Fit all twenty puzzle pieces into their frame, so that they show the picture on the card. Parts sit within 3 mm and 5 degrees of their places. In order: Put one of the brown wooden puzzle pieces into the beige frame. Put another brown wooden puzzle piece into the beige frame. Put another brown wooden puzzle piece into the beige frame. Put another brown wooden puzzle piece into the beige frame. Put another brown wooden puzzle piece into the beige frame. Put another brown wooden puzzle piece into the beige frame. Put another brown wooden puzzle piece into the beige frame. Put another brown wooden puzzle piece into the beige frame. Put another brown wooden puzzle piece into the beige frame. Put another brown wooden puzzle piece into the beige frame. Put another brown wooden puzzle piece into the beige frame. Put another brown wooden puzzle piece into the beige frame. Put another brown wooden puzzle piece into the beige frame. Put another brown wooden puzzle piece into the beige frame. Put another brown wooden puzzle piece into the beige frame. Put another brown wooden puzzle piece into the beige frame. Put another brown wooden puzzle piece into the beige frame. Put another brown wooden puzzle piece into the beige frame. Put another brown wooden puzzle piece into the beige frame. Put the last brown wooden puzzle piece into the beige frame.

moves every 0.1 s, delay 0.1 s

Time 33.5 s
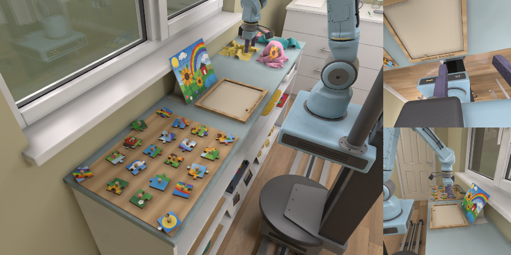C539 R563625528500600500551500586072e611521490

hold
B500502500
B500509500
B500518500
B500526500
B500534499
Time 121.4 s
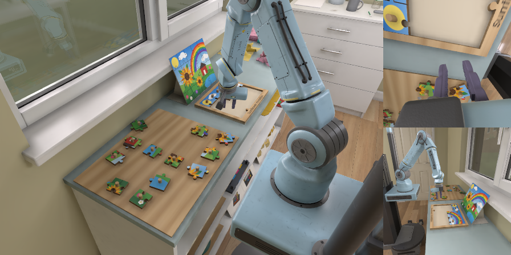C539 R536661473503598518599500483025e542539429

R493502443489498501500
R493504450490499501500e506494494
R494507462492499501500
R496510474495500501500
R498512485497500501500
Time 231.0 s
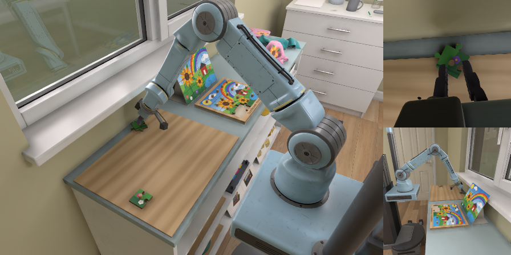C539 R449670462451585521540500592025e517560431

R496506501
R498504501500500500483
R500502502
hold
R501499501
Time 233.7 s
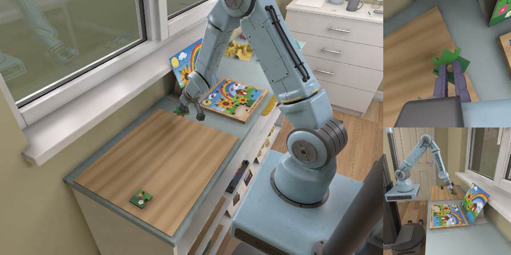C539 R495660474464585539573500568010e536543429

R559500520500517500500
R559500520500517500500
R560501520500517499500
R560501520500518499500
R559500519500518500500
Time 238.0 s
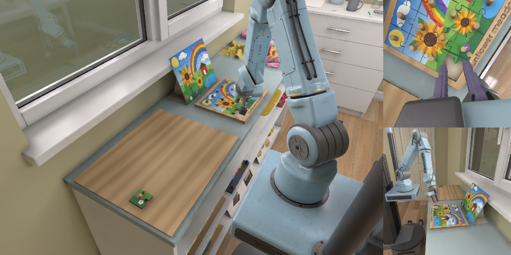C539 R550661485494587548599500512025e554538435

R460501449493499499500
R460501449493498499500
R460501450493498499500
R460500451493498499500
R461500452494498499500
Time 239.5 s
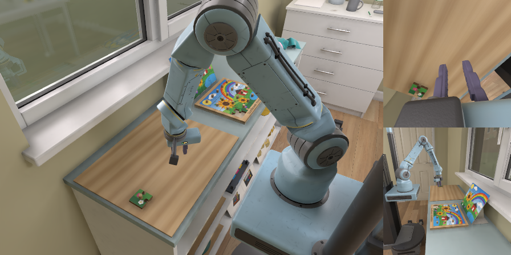C539 R486661405497599514598500521025e516540367

R460501451493498499500
R462502453494498499500
R468504459495499499500
R476508469496499499500
R484510480497499500500
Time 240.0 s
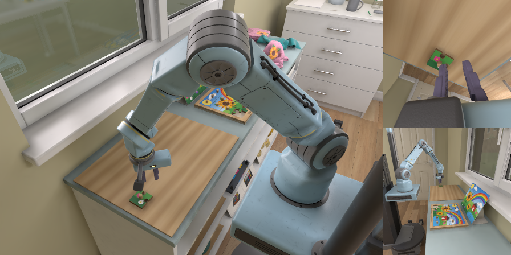C539 R466662379500600503597500524025e511548353

R492511491
R497510497499500500500
R499508500
R499505500
R500502500
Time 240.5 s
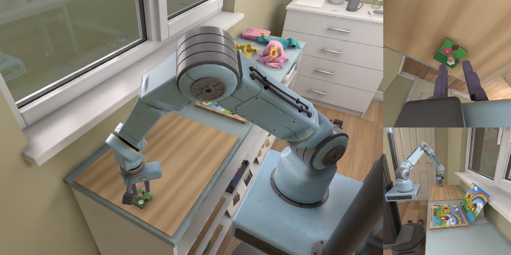C539 R461667374500600500597500525025e507553351

hold
hold
R500501500
R500504500
R499507501
R499509501
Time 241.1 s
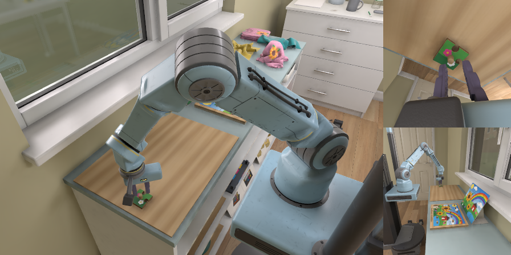C539 R461668374500600500597500525025e506553351

R500509501
R500509500
R500507500
R500504500500500500483
R501502500
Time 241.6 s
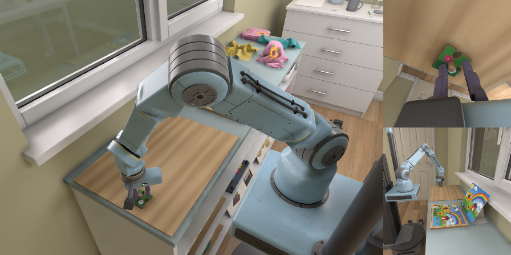C539 R461673374500600500597500525025e504556352

R502501501
hold
R501498500500500500495
R500495499
R500493500
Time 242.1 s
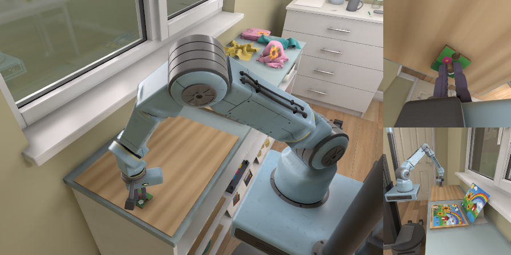C539 R462673374500600500597500525011e504556352

R500492500
R500493500
R500496500
hold
hold
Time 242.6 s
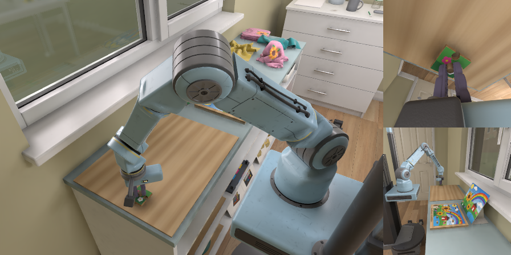C539 R462670374500600500597500525010e506554352

R500496501
R502492503500499500500
R507487508500496500500
R513484516500493500500
R522484526500489500500
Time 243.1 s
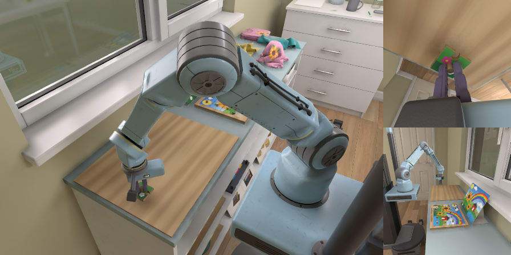C539 R464666377500600500596500529010e508551353

R530487534500486500500
R534493540500484500500
R536497544500482500500
R537499545500481500500
R539500546500481499500
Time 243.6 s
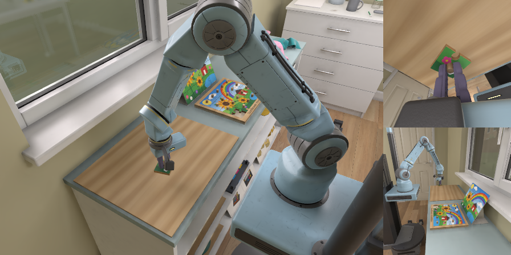C539 R481661398500600500583500556010e515541372

R538500545501481499500
R538500545501481500500
R539500545500481500500
R538500545500481500500
R538500545500481500500
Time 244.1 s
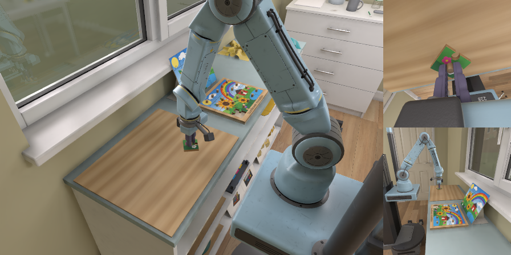C539 R502661422500600500557500582010e524536397

R538499545500482500500
R538499545500482500500e524499535
R538500545501481500500e526501534
R538501545501481500500e529502534
R539500546500481500500
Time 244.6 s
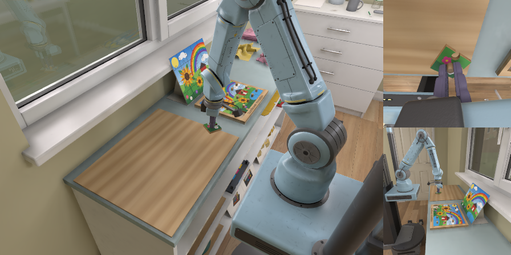C539 R523661447500600500525500597010e539535418

R539499545500481500500
R538500545501481500500
R537500544501482500500
R535501542500483500500
R530503535500486500500
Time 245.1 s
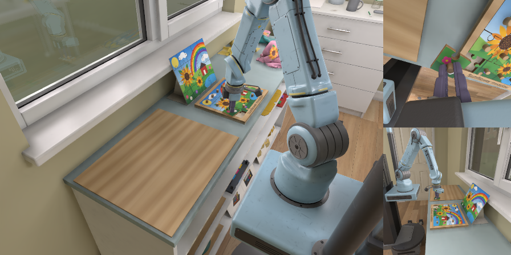C539 R544661472500600501489499599010e557537435

R523506526500489500500
R513509516500493500500
R506512508500497500500
R502513503
R501513501501499500500
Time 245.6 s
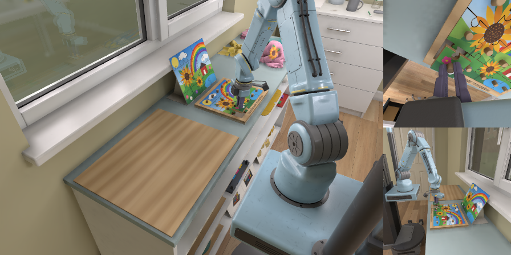C539 R553666482499600500475500597010e567543445

R500509500
R500506499
R500503499
hold
hold
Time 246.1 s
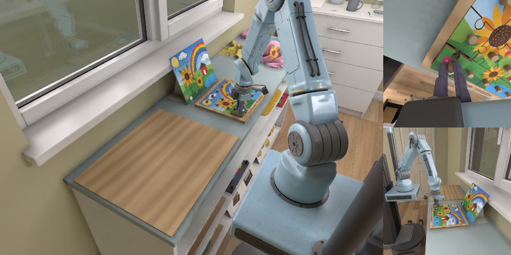C539 R553670482499600501474499597010e566545447

hold
R500501500
R500503500
R500504500
R500504500
R500504500
R500504500
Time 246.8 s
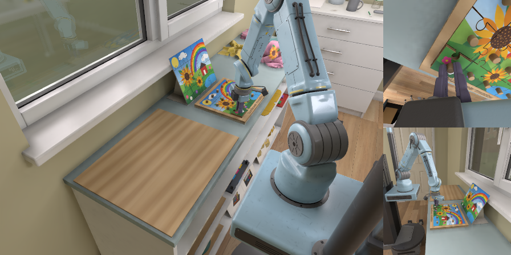C539 R553671482499600501474499597010e565546448

R500504500
R501504499
hold
R500501500
hold
hold
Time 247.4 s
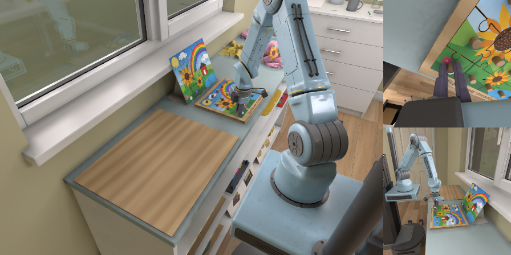C539 R553673482499600501474499597010e565548450

R500499500500500500514
R500498500
R500498499
R500498499
R500495499
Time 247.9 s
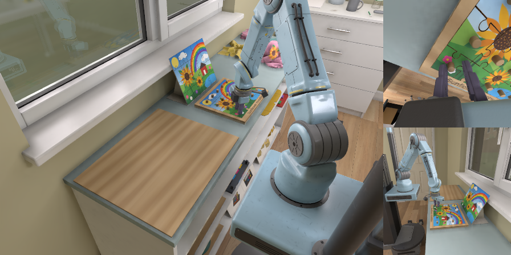C539 R553672482499600501474499597025e565547449

R500490500
R501482500
R501474500
R501466499
R502462498500500500540
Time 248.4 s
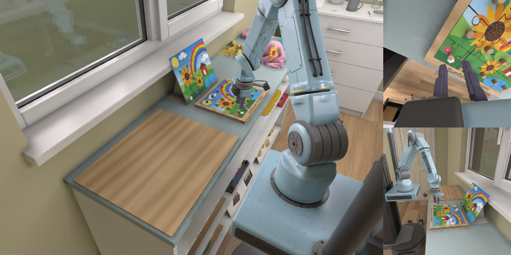C539 R554663481499600501474499597025e567542444

R504461498500500500540
R506461497499500500540
R506465496499500500535
R506470496
R506480497
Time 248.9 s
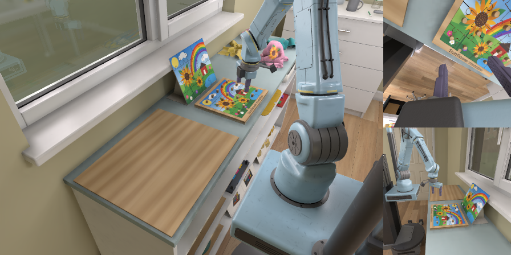C539 R556642480499600501474499597071e572531429

R504487498
R502494499
hold
hold
hold
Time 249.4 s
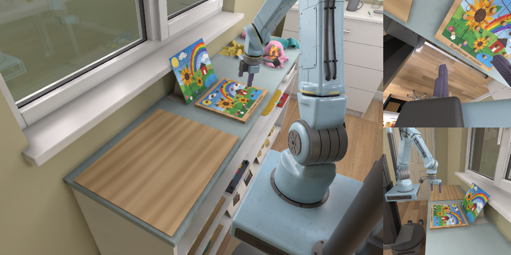C539 R557637479499600500474499596072e574528424

hold
hold
hold
hold
hold
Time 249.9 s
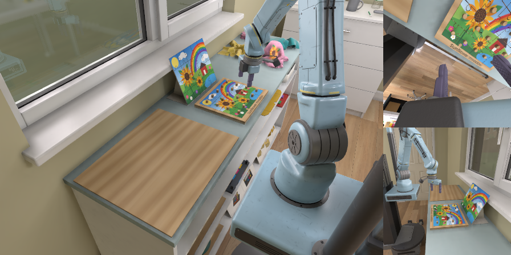C539 R557637479499600500474500597072e574528424

done
